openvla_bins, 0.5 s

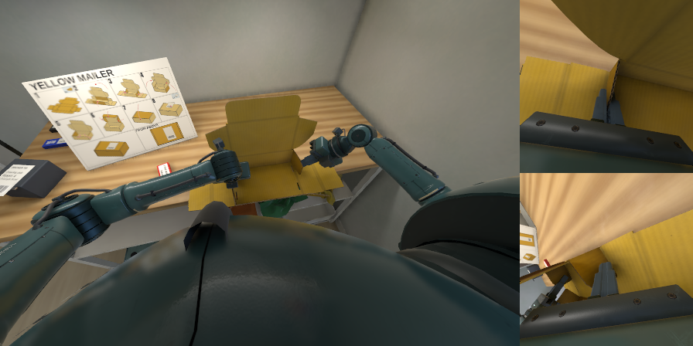R 155 -34 630, -62 33 71, 77 41 48, 0. L -93 13 603, -8 13 99, 98 -15 10, 2. Base. Head -13 54. Camera 1302, 0 -59 -80

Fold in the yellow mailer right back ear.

81 132 124 162 161 82 0 128 128 128 128 128 128 1 128 128 128 128 128
